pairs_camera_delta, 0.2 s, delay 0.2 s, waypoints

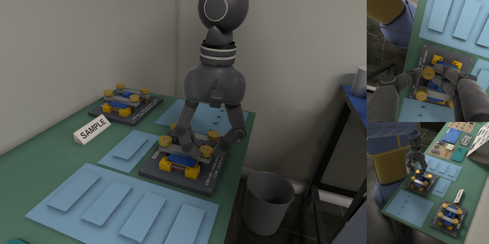R 50 52 493, -4 87 49, -99 -10 10, 23, tips 0 -24 177, 15 22 178, -15 21 178. Camera 1157, 4 -87 -50

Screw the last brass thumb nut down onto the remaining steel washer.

position x=+0 y=-1 z=+1 rotation rx=+1.1 ry=-26.8 rz=-15.3 grip=+5 thumb thumb_x=+0 thumb_y=-2 thumb_z=+0 index index_x=+0 index_y=+2 index_z=+0 middle middle_x=+0 middle_y=+4 middle_z=+0
